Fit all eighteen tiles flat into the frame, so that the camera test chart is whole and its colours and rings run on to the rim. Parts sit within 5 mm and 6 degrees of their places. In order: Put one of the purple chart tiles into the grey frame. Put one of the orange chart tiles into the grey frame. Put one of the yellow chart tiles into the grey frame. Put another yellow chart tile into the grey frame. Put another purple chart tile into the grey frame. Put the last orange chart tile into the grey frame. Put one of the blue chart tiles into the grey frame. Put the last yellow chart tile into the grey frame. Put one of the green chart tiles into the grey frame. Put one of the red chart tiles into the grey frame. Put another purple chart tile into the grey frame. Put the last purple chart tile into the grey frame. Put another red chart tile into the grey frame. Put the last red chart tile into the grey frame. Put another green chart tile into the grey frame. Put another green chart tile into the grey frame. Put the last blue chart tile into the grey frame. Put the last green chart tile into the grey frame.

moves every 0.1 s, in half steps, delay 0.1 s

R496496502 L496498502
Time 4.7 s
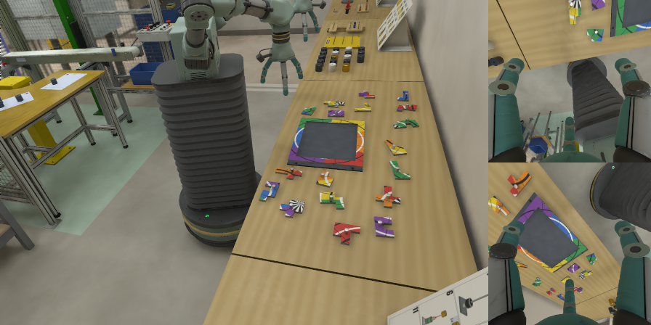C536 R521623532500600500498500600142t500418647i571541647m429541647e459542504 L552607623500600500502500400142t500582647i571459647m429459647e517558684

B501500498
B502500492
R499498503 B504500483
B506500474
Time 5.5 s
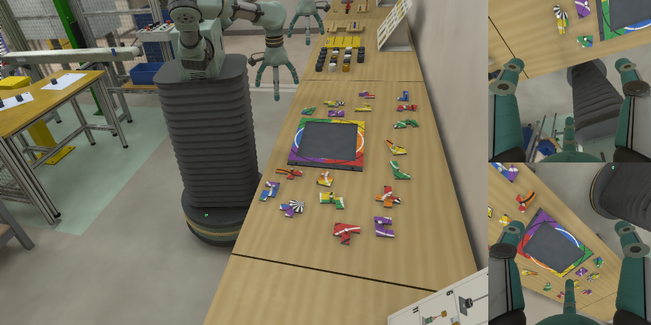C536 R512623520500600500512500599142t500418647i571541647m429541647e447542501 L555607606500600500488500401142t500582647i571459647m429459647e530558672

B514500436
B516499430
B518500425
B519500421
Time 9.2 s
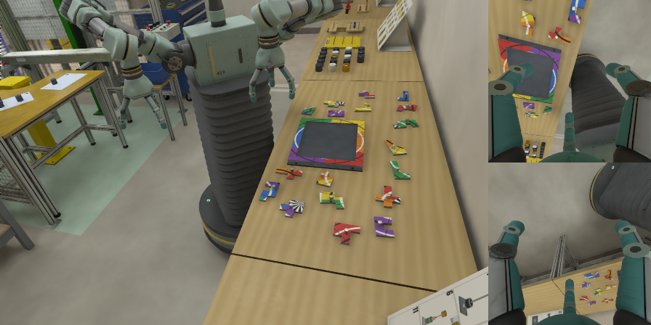C536 R405623487500600500594500534142t500418647i571541647m429541647e359542537 L513618500500600499413500451115t500566647i556467647m444467647e569566548

L595580602500462500500t500494500i491506500m509506500
L595580602500462500500t500493500i490506500m510506500
L595582602502462499500t500492500i490505500m510505500
L596582604503462501500t500492500i490505500m510505500
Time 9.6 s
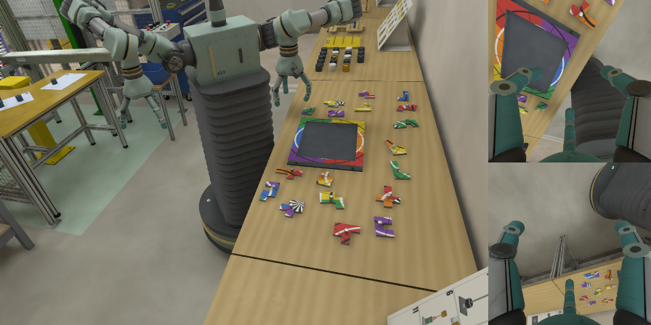C536 R405623487500600500594500534142t500418647i571541647m429541647e359542537 L529632517500600499426499433091t500558647i545475647m455475647e587576562

L595582602503462501500t500492500i490506500m510506500
L595582602500462500500t500492500i490506500m510506500
L594582603500462500500t500491500i489506500m511506500
L594580603500462500500t500489500i489506500m511506500
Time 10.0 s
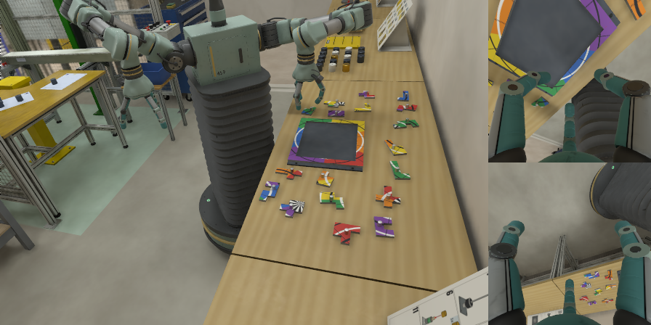C536 R405623487500600500594500534142t500418647i571541647m429541647e359542537 L545646534500600499443499418067t500548647i533481647m467481647e601587582

L594580603502462499500t500488500i489506500m511506500
L594580603502462499500t500487500i489507500m511507500
L594580603502462499500t500487500i495503500m505503500
L595578602500462500500t500487499i495503499m505503499
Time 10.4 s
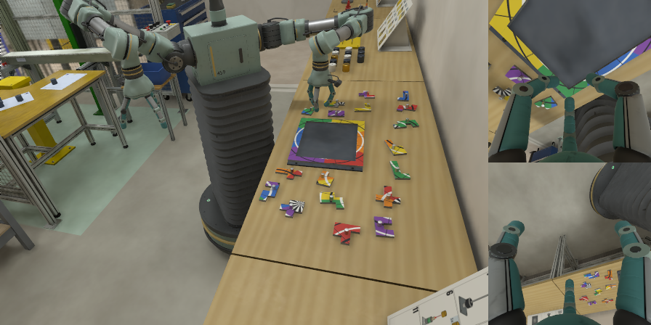C536 R405623487500600500594500534142t500418647i571541647m429541647e359542536 L559658549500600500460500408041t500535647i522487647m478487647e607595601

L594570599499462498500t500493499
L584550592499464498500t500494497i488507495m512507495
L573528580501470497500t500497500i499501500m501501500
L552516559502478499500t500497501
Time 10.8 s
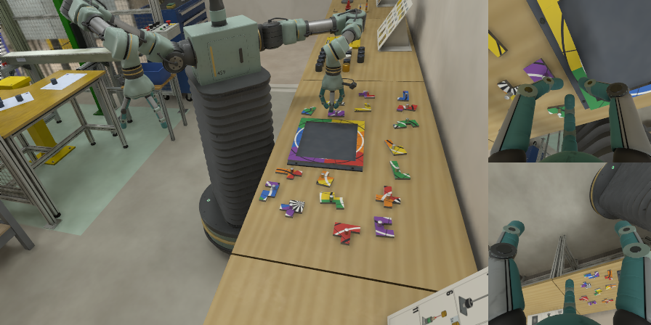C536 R405623487500600500594500534142t500418647i571541647m429541647e359542536 L577671567500600499484499401019t500522645i513493645m487493645e606603633

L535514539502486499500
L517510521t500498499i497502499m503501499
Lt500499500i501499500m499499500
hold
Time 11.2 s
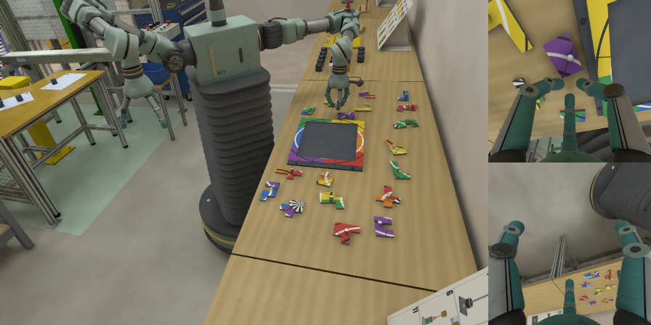C536 R405623487500600500594500534142t500418647i571541647m429541647e359542536 L583674573500600500492500400021t500520646i516491646m484491646e604604639

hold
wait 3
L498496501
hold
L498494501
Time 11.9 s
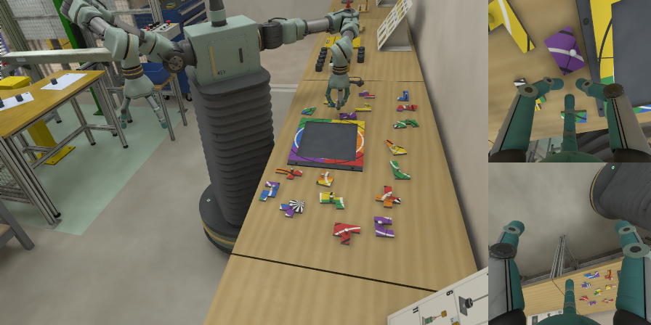C536 R405623487500600500594500534142t500418647i571541647m429541647e359542536 L583674574500600500492500400023t500520646i517490646m483490646e604604640

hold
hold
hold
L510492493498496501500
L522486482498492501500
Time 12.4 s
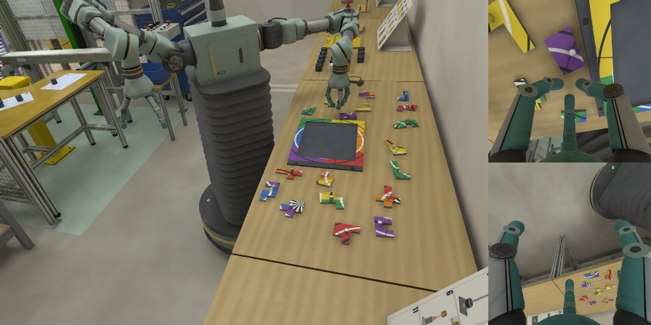C536 R405623487500600500594500534142t500418647i571541647m429541647e359542536 L583674574500600500492500400023t500520646i517490646m483490646e604604640

L540486469500488500500
L549494460500486500500
L547508463500486500500
L533520472
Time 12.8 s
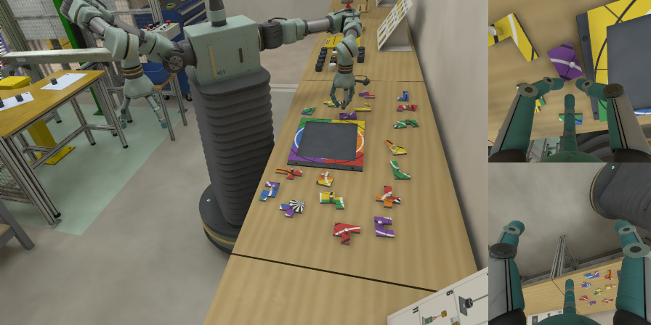C536 R405623487500600500594500534142t500418647i571541647m429541647e359542536 L588672569500600500498500400023t500520646i517490646m483490646e605604637

L518520487499494498500
L507510496499498498500
hold
hold
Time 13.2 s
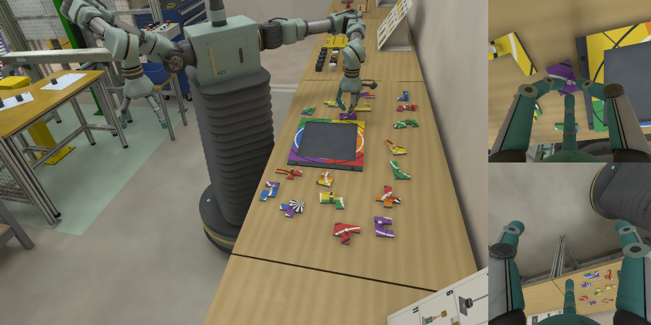C536 R405623487500600500594500534142t500418647i571541647m429541647e359542536 L593675566500600500502500400023t500520646i517490646m483490646e606604634

hold
hold
L498512501
L498526501t500496500i497502500m503502500
L498534501t500495500i496502500m504502500
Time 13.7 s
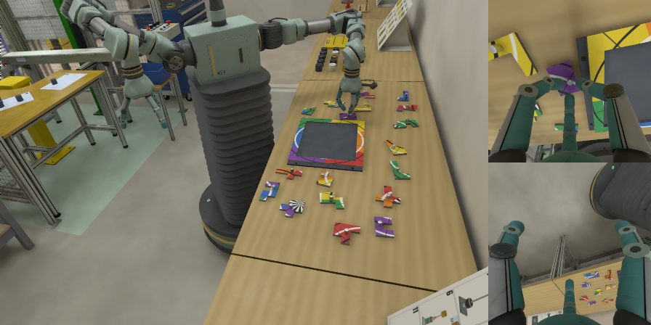C536 R405623487500600500594500534142t500418647i571541647m429541647e359542536 L593676566500600500503500400023t500520646i517490646m483490646e606604634

L498530501t500495500m504502500
L498520501t500495500i496502500m504502500
Lt500495500i496502500m504502500
Lt500495500i496502500m504502500
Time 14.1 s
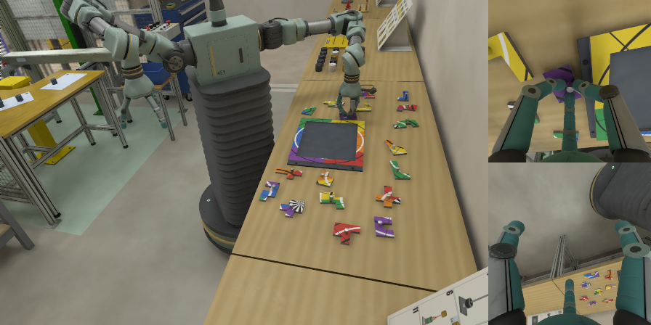C536 R405623487500600500594500534142t500418647i571541647m429541647e359542536 L593682566500600500503500400012t500513647i512493646m488493646e606605633

Lt500499500i496503500m502501500
Lt500497498i496503497m504503497
L499496503t500493496i491506494m509506494
L499486503t500489494i487507491m514508491
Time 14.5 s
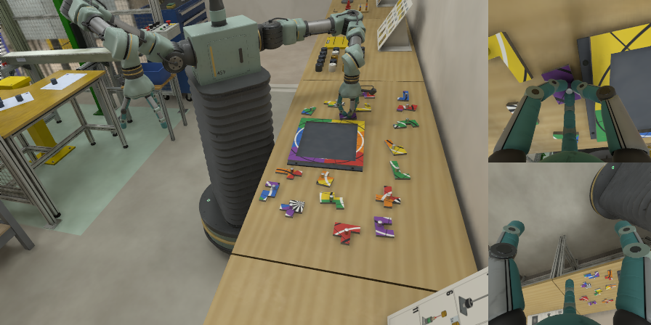C536 R405623487500600500594500534142t500418647i571541647m429541647e359542536 L593682566500600500502500400009t500512647i511494647m489494646e606605633

L496470500500502500500m513507492
L486452489500510500500m512507493
L471440474500524500500i488507493
L446442451500542500500
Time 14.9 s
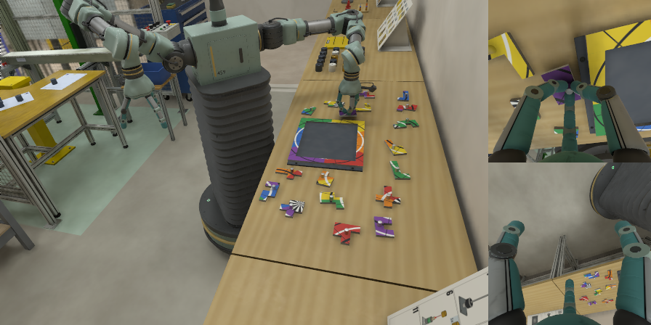C536 R405623487500600500594500534142t500418647i571541647m429541647e359542536 L592677565500600500500500400007t500511646i510494646m490494646e606604633

Re503500496 L427450429500560500500e512478403
L407466412500574500500
L398476403500584500500
L392484399500588500500
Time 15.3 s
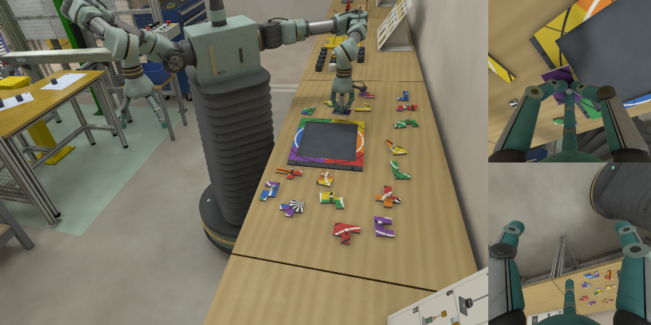C536 R405623487500600500594500534142t500418647i571541647m429541647e359542536 L580669553500600500465500406007t500511646i510494646m490494646e608601620

L391490398500590500500
L391494398500590500500
L391498398500590500500
L390502396498590501500e443482345
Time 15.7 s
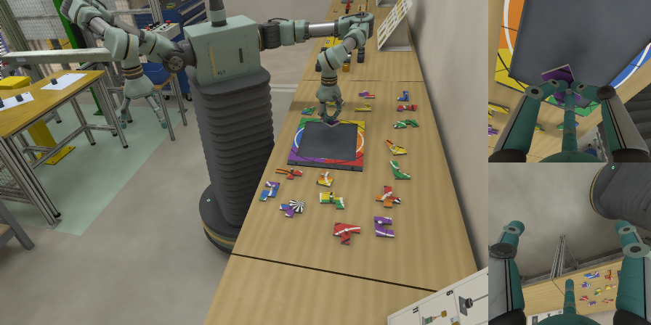C536 R405623487500600500594500534142t500418647i571541647m429541647e359542536 L559668533500600501419501442007t500511646i510494646m490494646e604598586

L391506398498590501500
L396510402498586501500
L405510411498578501500
L424510428498564501500
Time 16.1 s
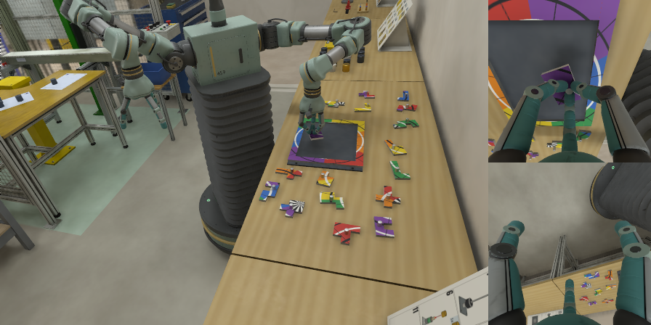C536 R405623487500600500594500534142t500418647i571541647m429541647e359542537 L544670517500600500401500484007t500511646i510494646m490494646e595595567

L445510447498548501500
L467524469498530501500
L481538485500516500500
L494534496
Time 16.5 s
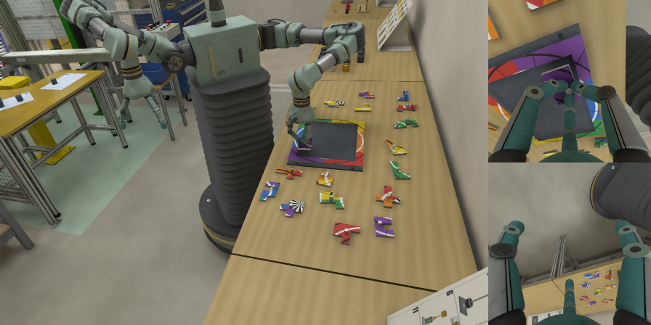C536 R405623487500600500594500534142t500418647i571541647m429541647e359542537 L534674508500600500401500512007t500511646i510494646m490494646e585597553

hold
L501504502498500501500
L501498502
hold
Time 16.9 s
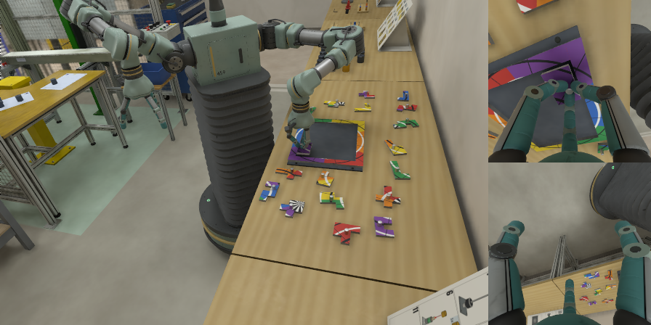C536 R405623487500600500594500534142t500418647i571541647m429541647e359542537 L534677508500600500401500513007t500511646i510494646m490494646e585599552

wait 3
L502498504
hold
hold
L499502503
L499508503500498500500
L499514503
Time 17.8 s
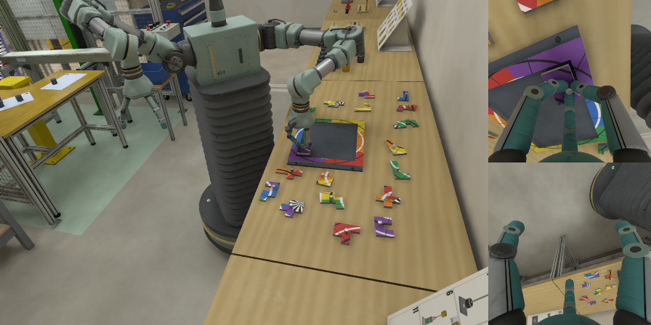C536 R405623487500600500594500534142t500418647i571541647m429541647e359542537 L534677508500600500401500513007t500511646i510494646m490494646e585599553

L499516503
L496512502
L494508501t500492496i491505495m509505495
L496504500t500497499i497502499m503502499
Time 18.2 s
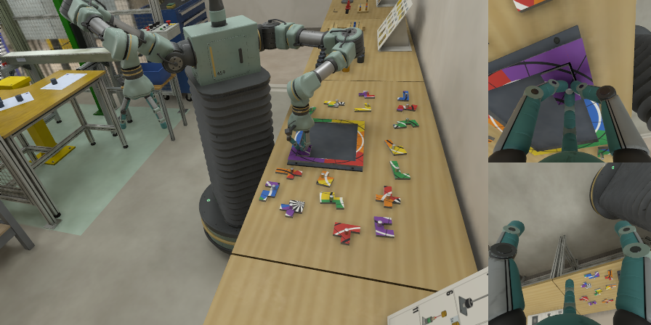C536 R405623487500600500594500534142t500418647i571541647m429541647e359542537 L533679508500600500401500512007t500511646i510494646m490494646e584601552

L498502501t500501500i501500500m499500500
Lt500502500i502499500m498499500
L502496504t500503499i503499499m497498499
L502480504t500504500i503498500m497498500
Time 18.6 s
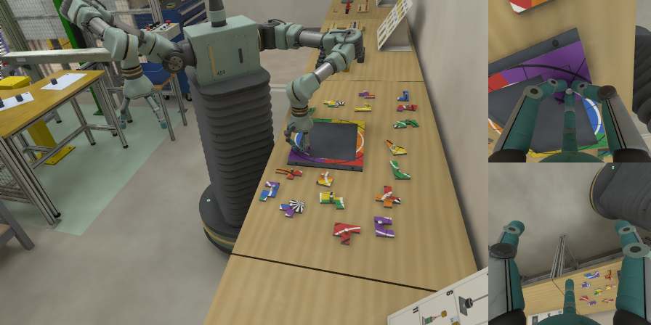C536 R405623487500600500594500534142t500418647i571541647m429541647e359542537 L533680507500600500401500512010t500512646i512493646m488493646e584601552

L501462502500498500500t500506500i504498500m496498500
L496450493500488500500
L490452480500472500500
L484464463500448500500i501499500
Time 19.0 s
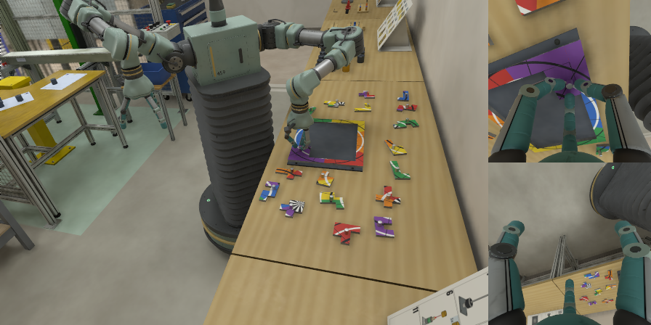C536 R405623487500600500594500534142t500418647i571541647m429541647e359542537 L532675507500600500400500508021t500519646i516491646m484491646e583597551

L480478445500426500500m499499501
L475488432500408500500
L471494423500398500500
L469496419498392501500
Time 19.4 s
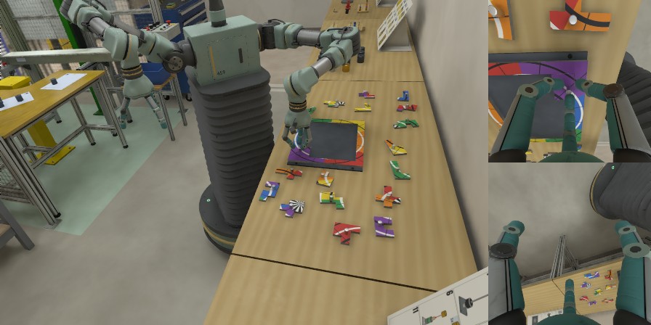C536 R405623487500600500594500534142t500418647i571541647m429541647e359542537 L530671499500600500404500473022t500519646i516491646m483490647e579598547

L468500422498392501500
L472502429497400499500
L476506438499414498500
L482514455499436498500
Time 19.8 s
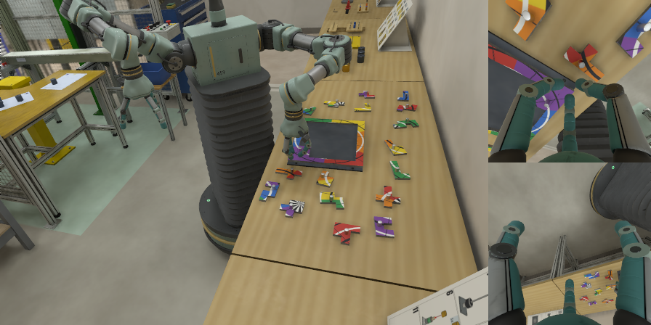C536 R405623487500600500594500534142t500418647i571541647m429541647e359542537 L524671485500600500438500422023t500519646i516491646m483490647e569602539

L489522470498456501500
L496520487
L500510496498490501500
hold
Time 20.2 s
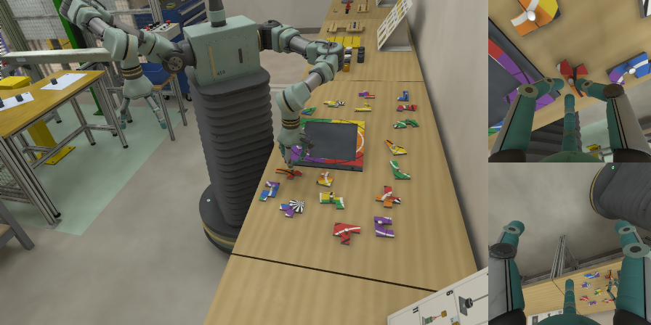C536 R405623487500600500594500534142t500418647i571541647m429541647e359542537 L522675478500600500465500406023t500519646i516491646m483490647e563606535

hold
L500498504
hold
L500506504
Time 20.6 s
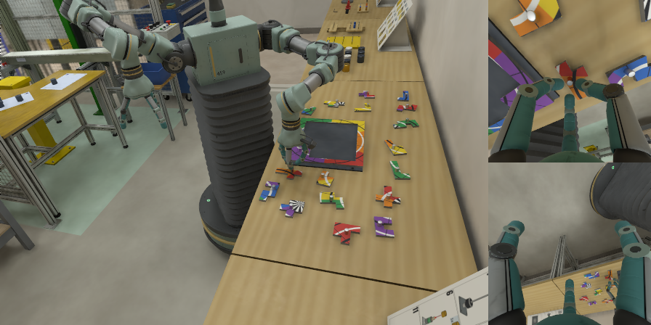C536 R405623487500600500594500534142t500418647i571541647m429541647e359542537 L521675478500600500466500406023t500519646i516491646m483490647e563606535

L500520504
L500532504t500496501i497502501m505503500
L500534504
L501524502t500495500i496502500m505503499
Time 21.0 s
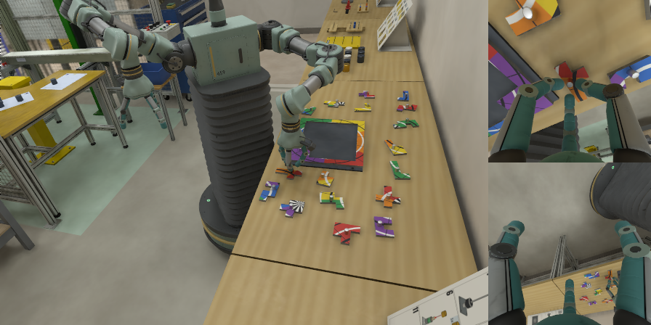C536 R405623487500600500594500534142t500418647i571541647m429541647e359542537 L521679478500600500466500406019t500517647i515491647m485491647e563609535

L501512502t500494500i495503500m505503500
Lt500494500i495503500m505503500
Lt500495500i495503500
L500498504t500497498i496502497m504502497
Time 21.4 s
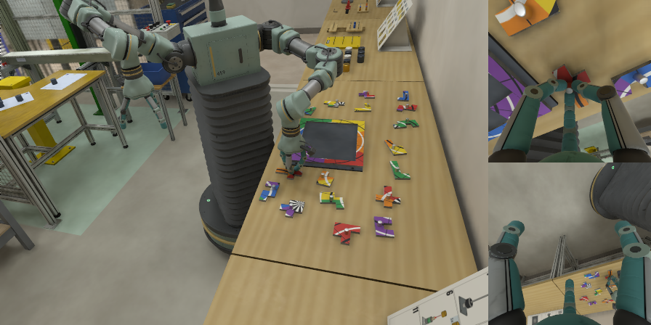C536 R405623487500600500594500534142t500418647i571541647m429541647e359542537 L521682478500600500466500406009t500512648i511493648m489494648e563610535

Lt500493496i491505494m509505494
L502492504t500489494i486508491m514508491
L501478502t500489494i486508491m514508491
L510460506500506500500
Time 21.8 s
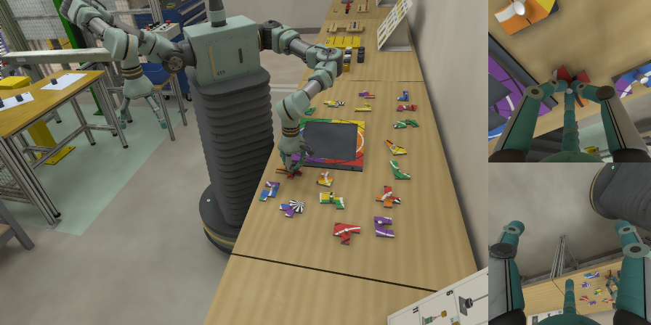C536 R405623487500600500594500534142t500418647i571541647m429541647e359542537 L521681478500600500466500406007t500511647i510494646m490494646e563609535

L524444513500518500500
L550440524500534500500i487508492
L576446536500554500500
L599462547500570500500
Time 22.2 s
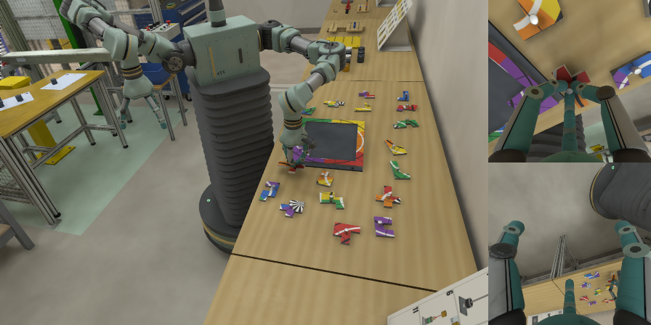C536 R404623487500600500594500534142t500418647i571541647m429541647e359542537 L526673480500600500454500411007t500511646i510494646m490494646e569602538

L616476554500582500500
L626484556500590500500
L630490559500594500500
L630496559502594499500
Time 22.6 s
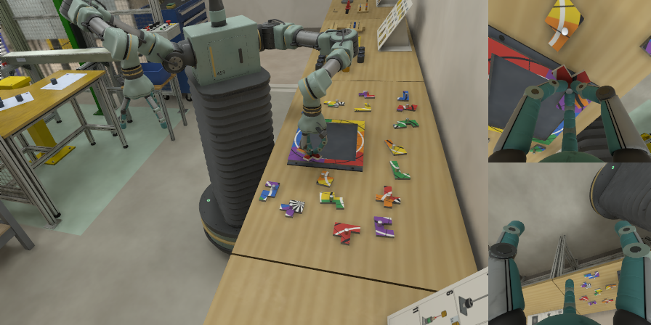C536 R405623487500600500594500534142t500418647i571541647m429541647e359542537 L543669488500600499423500436007t500511646i510494646m490494646e579598547

L630502559502594499500
L627506558502592499500
L621508554500588500500
L604508549500576500500
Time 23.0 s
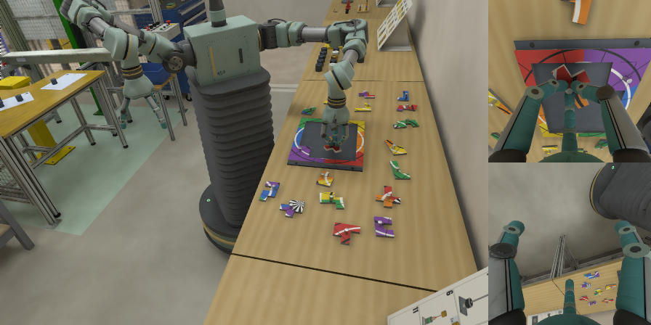C536 R405623487500600500594500534142t500418647i571541647m429541647e359542537 L567670498500600500400500493007t500511646i510494646m490494646e593595564

L581508538500560500500
L555516526500540500500
L530536516500524500500
L513542509
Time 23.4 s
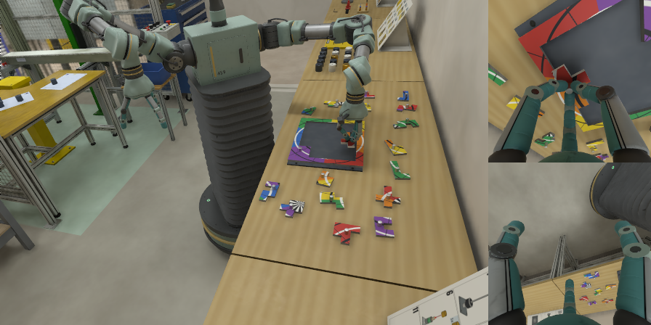C536 R405623487500600500594500534142t500418647i571541647m429541647e359542537 L580671504500600500403500524007t500511646i510494646m490494646e597595570

L504530504
L501512502
hold
hold
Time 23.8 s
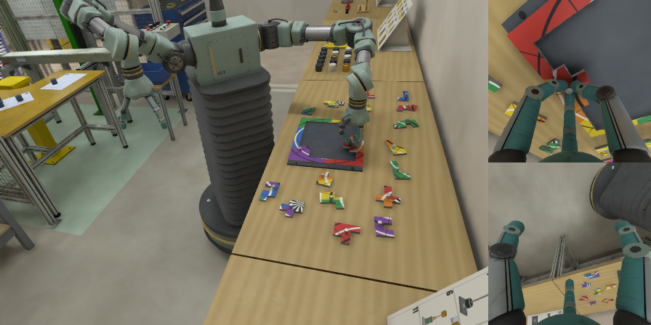C536 R405623487500600500594500534142t500418647i571541647m429541647e359542537 L582677505500600500404500529007t500511646i510494646m490494646e597598571

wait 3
L498496501
hold
hold
L497498504500502500500
L498502505
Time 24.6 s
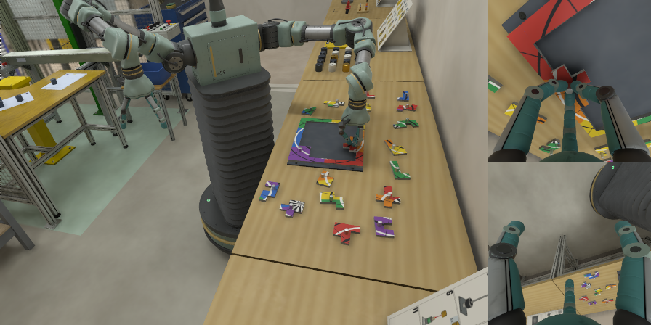C536 R405623487500600500594500534142t500418647i571541647m429541647e359542537 L582677505500600500404500529007t500511646i510494646m490494646e597598571

L498508505
L500512504500502500500
L503512501
L504508500t500492496i490506494m510506494
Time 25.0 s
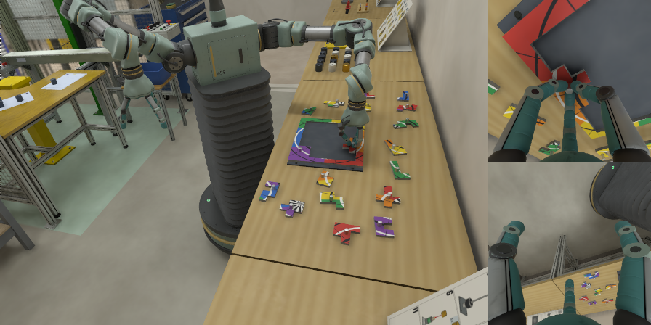C536 R405623487500600500594500534142t500418647i571541647m429541647e359542537 L582679505500600500405500530007t500511646i510494646m490494646e597599571

L503506501t500497498i496502498m503502498
Lt500501500i501500500m499500500
L501500502t500502500i502499500m498499500
L501496502t500503500i503499500m498498500
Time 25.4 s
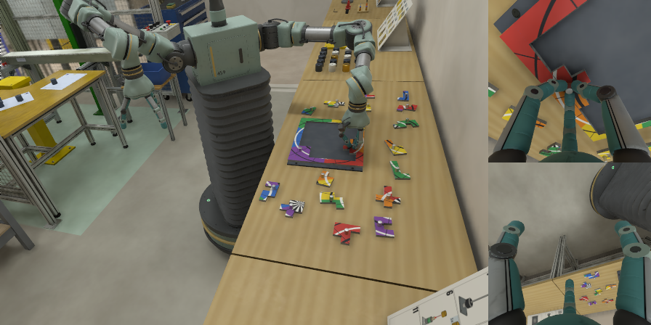C536 R405623487500600500594500534142t500418647i571541647m429541647e359542537 L582680505500600500405500530011t500513647i512493647m488493647e597599571

L501480502t500504500i503498500m497498500
L501462502500498500500t500506500i505497500m495497500
L512450501500488500500i503498500m496498500
L526452498500474500500
L549464496500454500500
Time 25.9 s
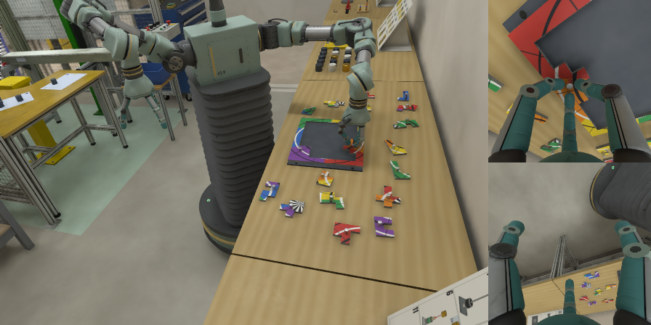C536 R405623487500600500594500534142t500418647i571541647m429541647e359542537 L582676505500600500404500529021t500518647i516491647m485491646e597597571

L568478493500434500500
L587488490500418500500
L597494488500408500500
L601496488499404498500
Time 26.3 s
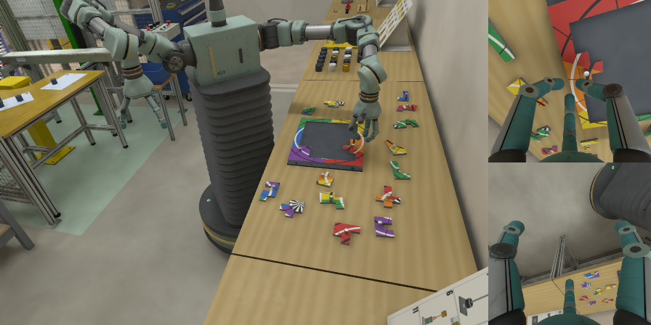C536 R405623487500600500594500534142t500418647i571541647m429541647e359542537 L595671503500600500401500489022t500519647i516491647m484490647e598596572

L601500488499404498500
L591502490499412498500
L581506491500424500500
L558516496500444500500
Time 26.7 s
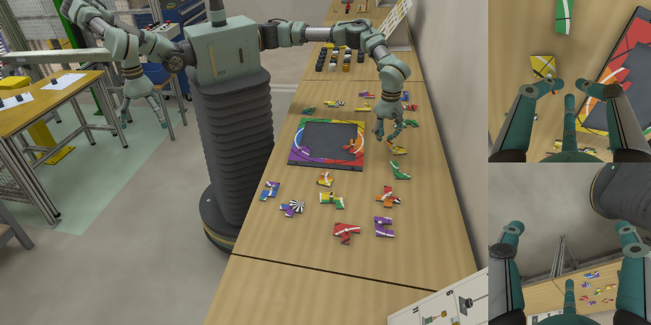C536 R405623487500600500594500534142t500418647i571541647m429541647e359542537 L612672501500600500421500439022t500519647i516491647m484490647e596600568

L538522497499462498500
L518520500499480498500
L507510501
hold
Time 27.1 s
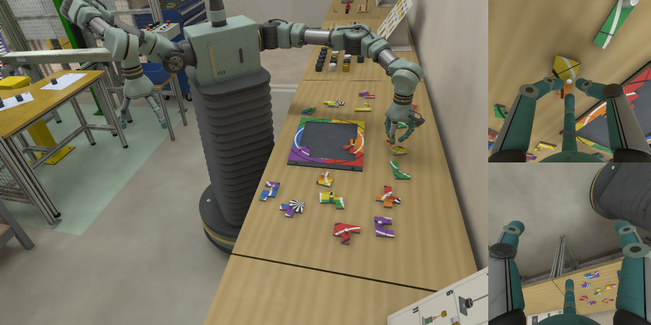C536 R405623487500600500594500534142t500418647i571541647m429541647e359542537 L618675500500600500436500423022t500519647i516491647m484490647e594602565

hold
hold
L497512504
L497526504t500496500i496502500m504502500
L497534504t500495500
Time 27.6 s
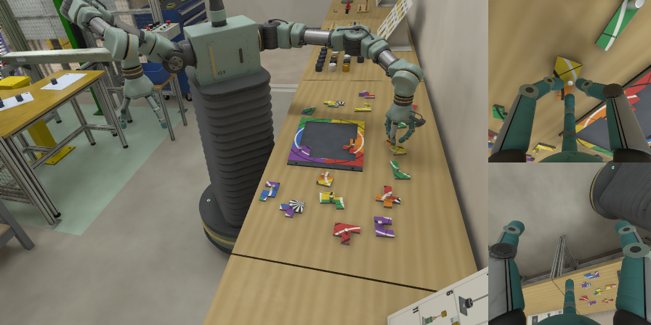C536 R405623487500600500594500534142t500418647i571541647m429541647e359542537 L618677500500600500437500422022t500519647i516491647m484490647e594604565

L498530501t500495500i496503500m504503500
Lt500495500i495503500m504503500
Lt500495500m504503500
L497498504t500495500i495503500m505503500
